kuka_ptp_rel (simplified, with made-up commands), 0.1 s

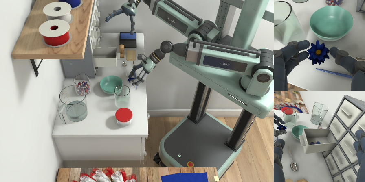R joints 85 102 13 73 -105 -16, 309 -523 241, 90 29 -32, 40 -84 37, 126, tips 0 -75 146, 12 74 147, -12 74 147. L joints -63 90 36 -37 -53 132, 429 -312 72, 70 -31 -64, -50 -85 -14, 37, tips 0 28 145, 12 -25 146, -12 -28 146. Torso joints 673. Camera 1140 398 1083, -49 -46 -74, -70 72 1

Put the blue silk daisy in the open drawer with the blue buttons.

L: PTP_REL {A1 0.47, A2 1.78, A3 5.7, A4 3.01, A5 -0.43, A6 -6.12}
L: GRIP(33.3)
L: SET_thumb({thumb_x 0.0, thumb_y -0.9, thumb_z 0.2})
